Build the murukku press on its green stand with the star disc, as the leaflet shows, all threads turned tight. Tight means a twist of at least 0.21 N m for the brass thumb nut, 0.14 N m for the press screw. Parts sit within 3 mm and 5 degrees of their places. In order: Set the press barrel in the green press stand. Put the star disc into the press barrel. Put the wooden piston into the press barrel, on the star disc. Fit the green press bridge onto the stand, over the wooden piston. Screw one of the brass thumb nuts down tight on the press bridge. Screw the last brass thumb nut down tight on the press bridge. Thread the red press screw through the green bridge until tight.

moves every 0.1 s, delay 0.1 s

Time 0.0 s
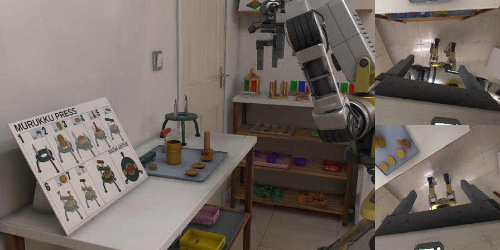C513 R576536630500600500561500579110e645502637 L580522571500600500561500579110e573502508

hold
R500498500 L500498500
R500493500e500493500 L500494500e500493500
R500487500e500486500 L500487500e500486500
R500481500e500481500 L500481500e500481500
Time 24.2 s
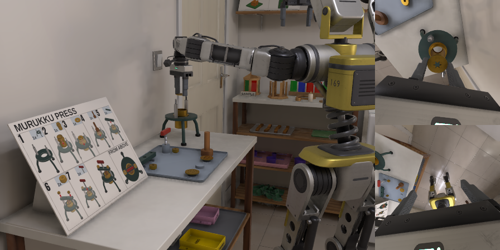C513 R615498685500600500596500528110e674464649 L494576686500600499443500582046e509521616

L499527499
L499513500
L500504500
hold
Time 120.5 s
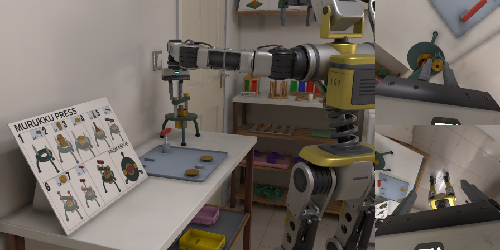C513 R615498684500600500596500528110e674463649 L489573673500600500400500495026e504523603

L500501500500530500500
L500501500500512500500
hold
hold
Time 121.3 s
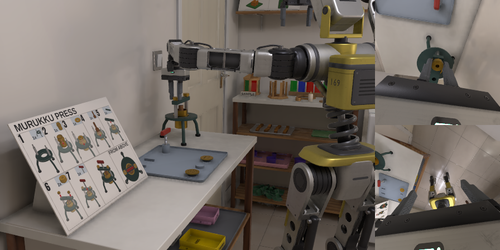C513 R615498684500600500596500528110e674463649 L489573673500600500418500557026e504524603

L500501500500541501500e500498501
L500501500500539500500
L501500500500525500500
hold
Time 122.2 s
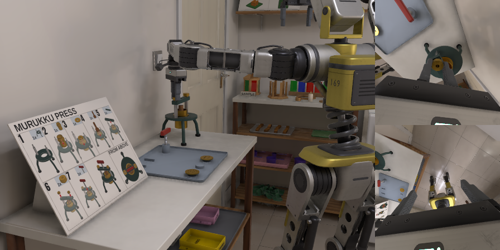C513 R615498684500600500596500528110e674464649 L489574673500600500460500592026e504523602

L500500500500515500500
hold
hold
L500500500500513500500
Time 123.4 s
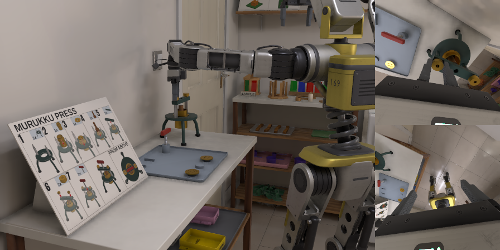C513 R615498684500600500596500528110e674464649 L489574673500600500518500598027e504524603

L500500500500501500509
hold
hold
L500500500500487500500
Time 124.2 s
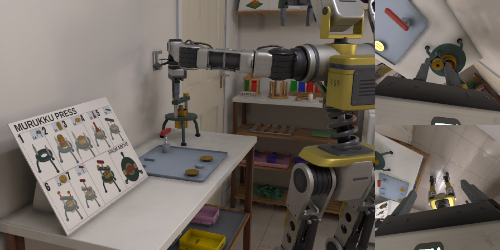C513 R615498684500600500596500528110e674463649 L489571673500600500474500597036e504522602

L497475486500484500500
L494484476500482500500
L491501468500482500500
L490516464500481500500
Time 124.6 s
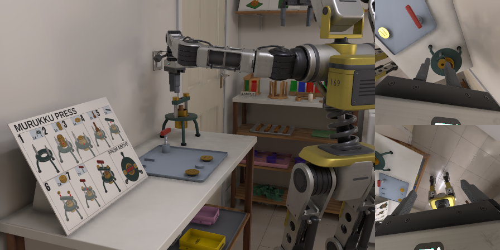C513 R615498684500600500596500528110e674463649 L486565664500600500450500587036e502521594

L491523464500481500500
L492525465500481500500
L492525466500481500500
L492526465500481499500
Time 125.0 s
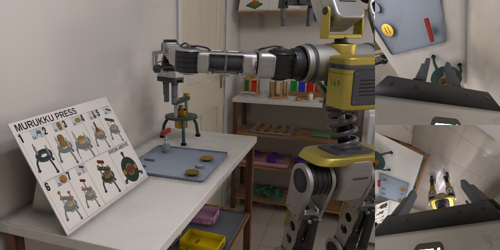C513 R615498684500600500596500528110e674463649 L483576649499600500428499569036e501526578

L491526466500481499500
L492526470500481500500
L495526478500481500500
L497524487500484500500
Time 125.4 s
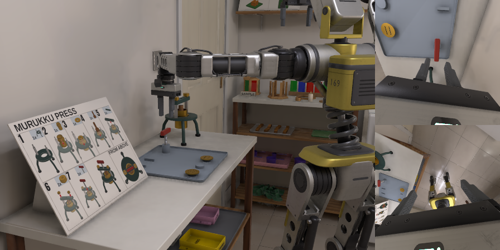C513 R615498684500600500596500528110e674463649 L480587636500600501411500546036e502528567

L499520495500490500500
L500513499500495500500
L500506501
hold
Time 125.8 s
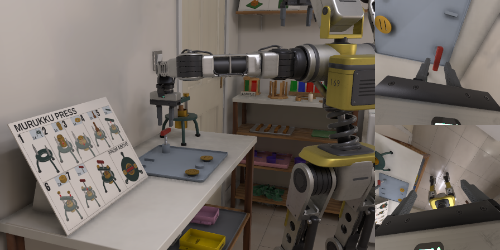C513 R615498684500600500596500528110e674463649 L479593635500600500407500536036e502529566

hold
hold
L500508500
L500516500500499500500
L500518500
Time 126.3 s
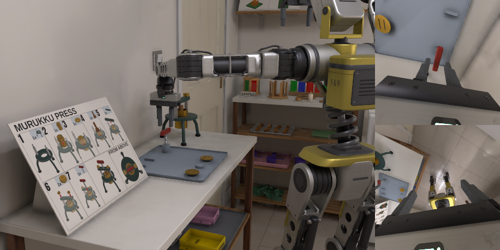C513 R615498684500600500596500528110e674463649 L479595635500600500407500536036e502529567

L500515500500499500500
L500509500
L500503500
hold
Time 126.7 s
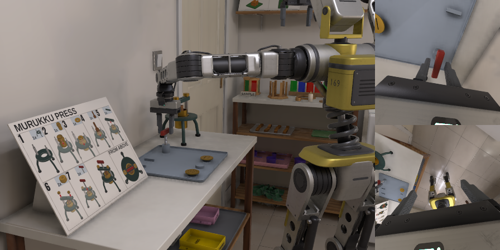C513 R615498684500600500596500528110e674463649 L479601635500600500406500535036e502529568

L500500500500500500464
hold
hold
hold
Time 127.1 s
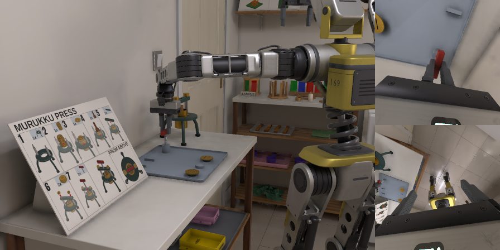C513 R615498684500600500596500528110e674463649 L479601635500600500406500535015e502529568

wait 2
L500488500
L500474500
L500460500500501500500
L500451500
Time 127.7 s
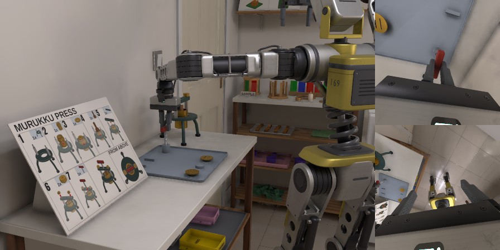C513 R615498684500600500596500528110e674463649 L479593635500600500406500535015e502528566

L500447500
L501446501
L502447507500501500500
L504449514
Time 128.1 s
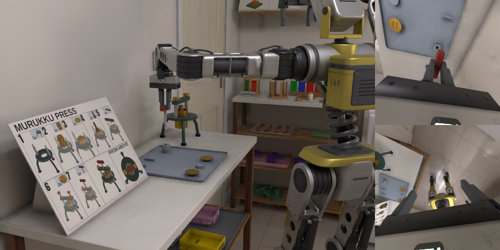C513 R615498684500600500596500528110e674463649 L479570635500600501407500536015e502527568

L508456525499501500500e497487532
L511463536499501500500e498484540
L513473545500501500500e500484545
L514482549e504484545
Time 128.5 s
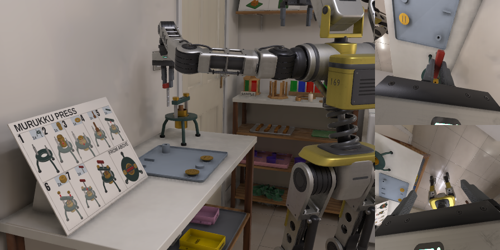C513 R615498684500600500596500528110e674463649 L483552647500600500407500538015e501521584

L515487550500501500500e507485549
L515487551e512486548
L515489552
L514491550
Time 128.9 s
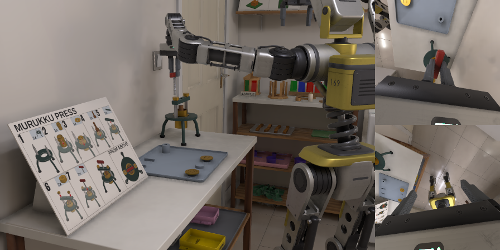C513 R615498684500600500596500528110e674464649 L489546669500600500408501539015e506514606

L512503542501501500500
L509516532
L504523517500501500500
L501522505
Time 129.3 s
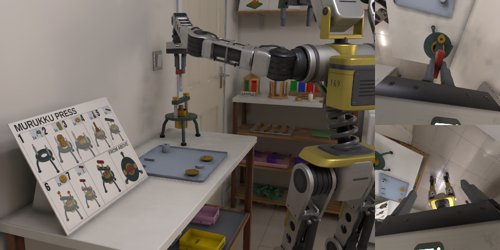C513 R615498685500600500596500528110e674464649 L494549686500600500408500539015e512514619

L500513500
hold
hold
hold
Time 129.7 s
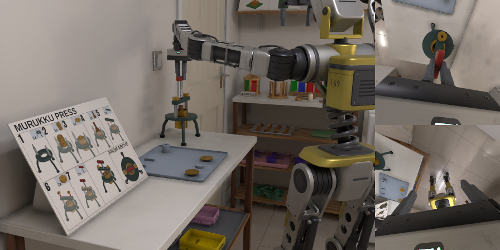C513 R615498684500600500596500528110e674464649 L494554686500600500408500540015e511516618

L499502499
L499504499
L499504500
L499503500
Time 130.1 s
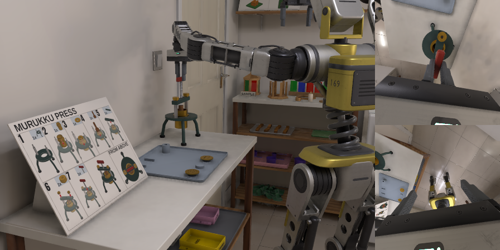C513 R615498684500600500596500528110e674464649 L494555686501600500408501540015e511517618

L500502500
L499501500500504500500
L499501500500523500500
L499501500501543500500
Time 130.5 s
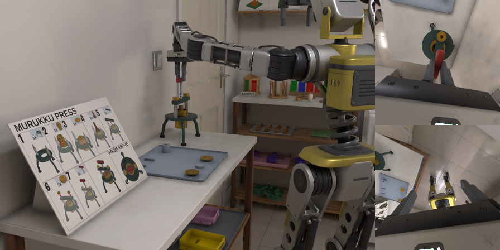C513 R615498684500600500596500528110e674464649 L494555686500600500415501552015e511517618

L499501500501553500500
L499500500501555500500
L499500500501555500500
L499499500501555500500
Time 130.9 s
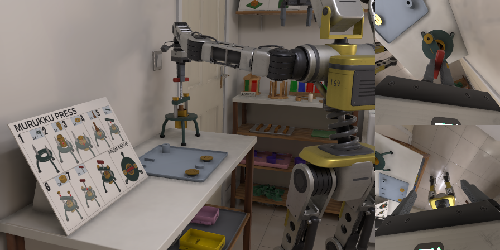C513 R615498685500600500596500528110e674464649 L494556686500600500478500598015e511517618

L499499500501555500500
L499499500501555500500
L499498500501555500500
L499498500501552500500
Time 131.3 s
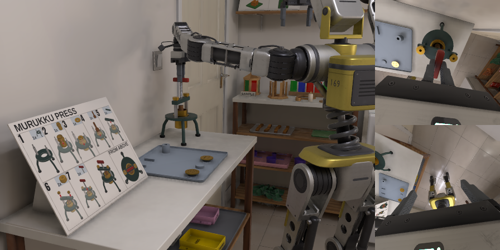C513 R615498685500600500596500528110e674464649 L494556686501600500556500583015e511517618

L499498500501533500500
L499497500501512500500
hold
hold
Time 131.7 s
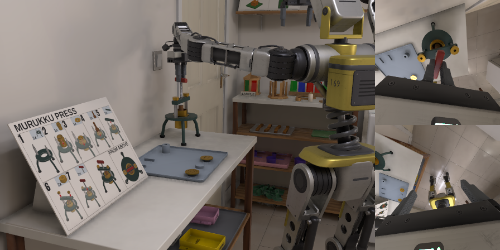C513 R615498685500600500596500528110e674464649 L494556686500600499578500563015e511518618

L499498500501500500540
L499498497501500501540
L498499482504499503540
L495500468506498504521
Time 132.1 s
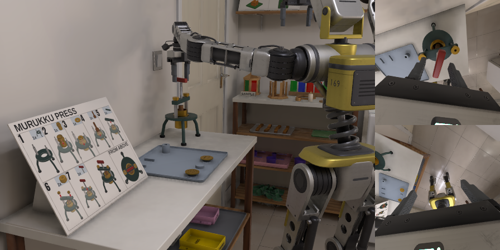C513 R615498685500600500596500528110e674464649 L494555683498600502578500563069e508518613

L486501463504494503500
L478501470502489500500e490501470
L473502486500485499500
L474502503500485499500
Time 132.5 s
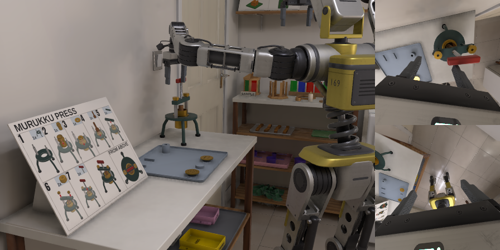C513 R615497684500600500596500528110e674463649 L485556671496600506568499573076e503519600

L483502518500485499500
L495502527501485499500
L512501527501485500500
L525501521501486500500
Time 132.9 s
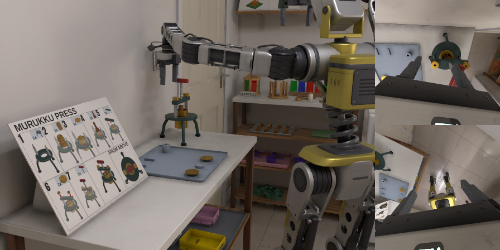C513 R615498685500600500596500528110e674463649 L483557680496600505550497586076e507518610

L534501508501486499500
L536501494501486499500
L529501479501486499500
L518501469500485499500
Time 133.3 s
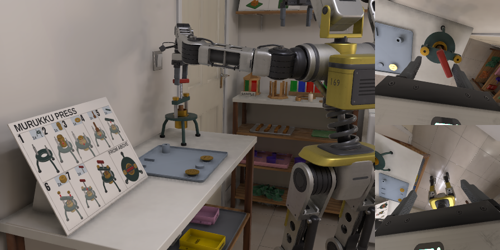C513 R615498685500600500596500528110e674463649 L497557679495600506531496595076e505520606

L501501467500485499500
L487501472500485499500
L477501486501485498500
L474502501501486498500
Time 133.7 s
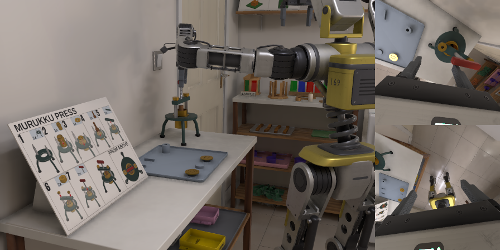C513 R615498684500600500596500528110e674463649 L493558668496600506509494599076e502521595

L479502517500486499500
L490502528500486500500
L507501531500485500500
L520501528501485499500e509493523
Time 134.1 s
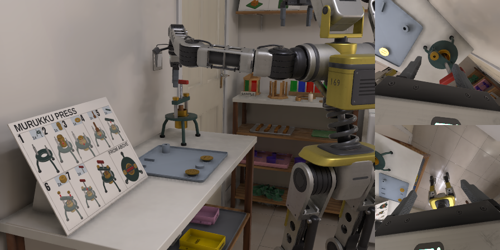C513 R615498684500600500596500528110e674463649 L489558678496600505488494599076e505520606

L531501517501486499500e505495512
L537500504501486499500
L534501488501486499500
L523501476501486499500
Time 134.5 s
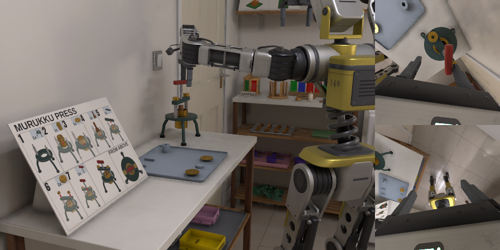C513 R615498685500600500596500528110e674464649 L503559680495600506467493594077e505519606

L507501470500486499500
L493501473500485499500
L480501484501485499500
L473501498501485499500
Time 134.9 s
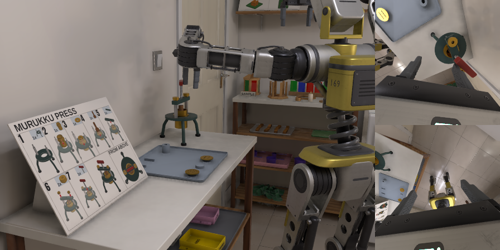C513 R615498684500600500596500528110e674464649 L502559670495600506447493585076e503521597

L475501515500485499500
L484502527500486499500
L499502534501486499500
L513501534501486499500
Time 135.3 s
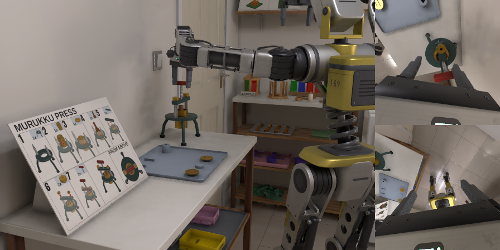C513 R615498684500600500596500528110e674464649 L495560679496600505430494571076e505520606

L526500526501486500500
L534500513501486500500
L533501496501486499500
L526501483501486499500
